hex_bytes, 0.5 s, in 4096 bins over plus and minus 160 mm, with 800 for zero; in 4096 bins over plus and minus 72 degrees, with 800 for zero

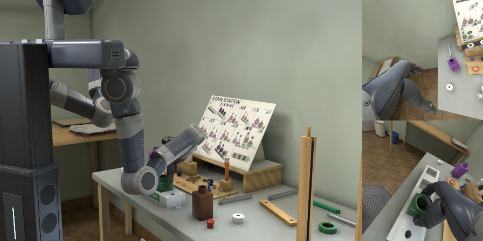R -70 494 1477, -20 97 -15, -57 1 82, 54, tips 15 12 124, 24 81 125, 6 81 125, -10 42 56, -22 42 51. L -300 236 1802, 0 100 0, -45 0 -89, 96, tips 15 12 123, 21 -106 124, 4 -106 125, -13 -107 122, -28 -104 102. Base. Camera 564, 0 17 99, 100 0 0

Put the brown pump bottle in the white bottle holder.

89569D5508007C96E43E67FE79580180186D80080186D8018037EE84C7FE7E7839800800800800800800000800800800800800800800800800800800800800800800800800800
